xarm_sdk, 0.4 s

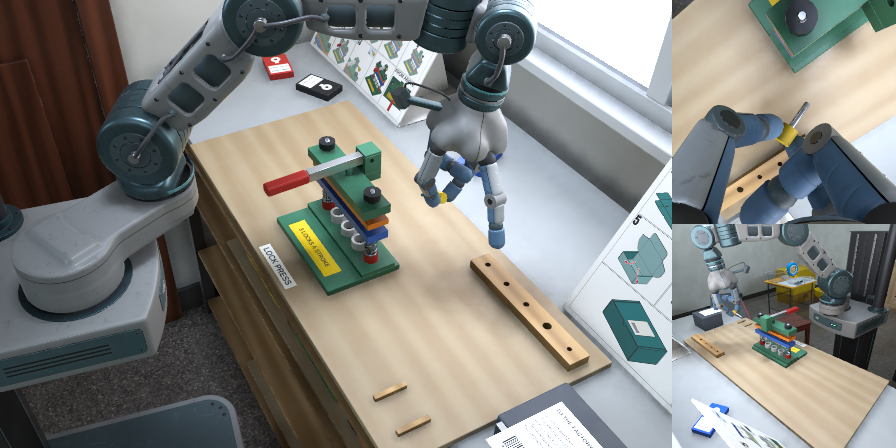R 584 -74 189, -19 8 -98, 93 34 -15, 11, tips 0 -14 158, -23 0 98, 0 16 160, -109 0 149. Base. Camera 217 -792 826, 21 72 -66, 96 -29 -2
arm.set_servo_cartesian([583.7, -73.7, 188.7, -171.0, -8.3, 108.9])
arm.set_gripper_position(58)
arm.move_thumb(0.0, -14.4, 157.6)
arm.move_index(-23.4, 0.0, 98.1)
arm.move_middle(0.0, 15.6, 159.7)
arm.move_ring(-108.9, 0.0, 149.2)
base.move(0.0, 0.0, 0.0)

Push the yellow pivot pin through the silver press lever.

arm.set_servo_cartesian([556.6, -36.2, 203.7, -168.8, -22.1, 100.7])
arm.set_gripper_position(0)
arm.move_thumb(0.0, -7.4, 154.3)
arm.move_index(-23.4, 0.0, 98.4)
arm.move_middle(0.0, 5.0, 154.8)
arm.move_ring(-108.4, 0.0, 149.7)
